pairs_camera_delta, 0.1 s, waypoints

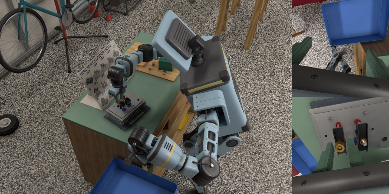R -160 15 1759, 4 71 70, 59 -58 56, 28. L -21 310 1312, 4 71 70, -66 -51 55, 110. Base. Camera 1399, -4 -71 -70

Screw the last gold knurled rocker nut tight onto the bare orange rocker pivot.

R: position x=+0 y=+1 z=+0 rotation rx=-0.2 ry=-0.3 rz=-0.5 | L: position x=+0 y=+0 z=+0 rotation rx=-0.1 ry=-0.5 rz=+0.4 | base forward=+0 left=+0 turn_left=+0.0
